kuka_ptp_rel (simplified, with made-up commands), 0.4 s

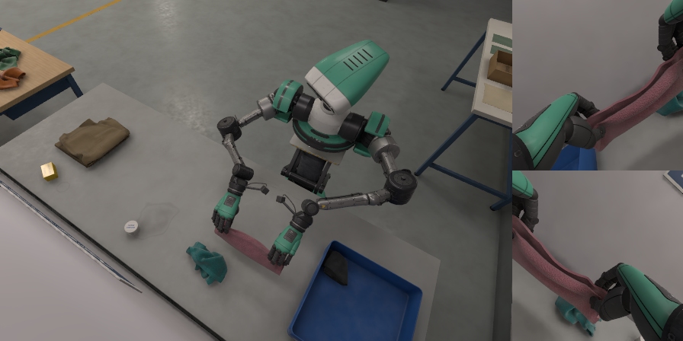R joints 76 37 -57 93 33 -64 45, 684 -137 218, 38 4 -92, 92 8 38, 7, tips 17 39 122, 21 61 126, 4 61 125, -12 56 122, -27 57 109. L joints 110 32 -104 88 46 -50 71, 689 66 217, 38 -5 -93, -92 11 -38, 5, tips 17 -40 123, 22 -60 126, 4 -59 125, -13 -53 122, -27 -55 109. Torso joints 240. Base. Camera 987 106 1161, -52 -24 -82, -49 87 5

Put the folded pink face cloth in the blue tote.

R: PTP_REL {A1 -0.03, A2 0.10, A3 0.04, A4 0.16, A5 0.01, A6 -0.03, A7 0.04}
R: GRIP(0.0)
L: PTP_REL {A1 0.04, A2 0.03, A3 0.01, A4 0.13, A5 -0.05, A6 -0.09, A7 0.07}
L: GRIP(0.0)
SET_base({forward 1.4, left 73.1, turn_left -0.16})
